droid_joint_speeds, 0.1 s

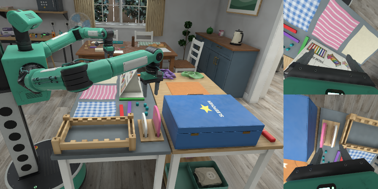R joints 130 61 -125 78 -73 95 -78, 604 -541 248, -1 -1 -100, -100 1 1, 57. L joints 108 23 -90 92 -73 97 -110, 576 48 253, 0 0 -100, 0 100 0, 110. Torso joints 517. Base. Camera 150 -1256 688, 43 77 -47, 88 -47 4

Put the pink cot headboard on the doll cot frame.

[-0.07, -0.08, -0.02, -0.14, -0.03, -0.07, 0.56, 0.52, 0.00, 0.00, 0.00, 0.00, 0.00, 0.00, 0.00, 0.00, 0.000, 0.000, 0.000, 0.00]
